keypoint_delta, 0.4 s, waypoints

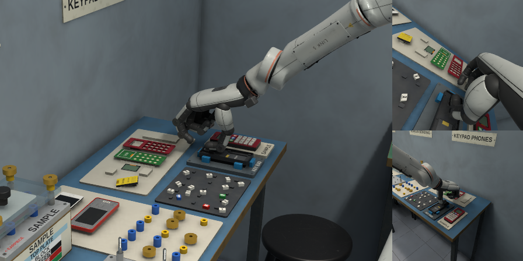R 37 675 1521, -17 98 7, -92 -18 35, 16, tips 24 40 154, 25 93 156, 9 62 106, -14 58 93, -30 55 84. Base. Camera 705, 2 38 92, 100 -5 0

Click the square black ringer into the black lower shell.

R497501502504500499496498502t500500501i500500500m500499500r500500499l500500500 B500500500
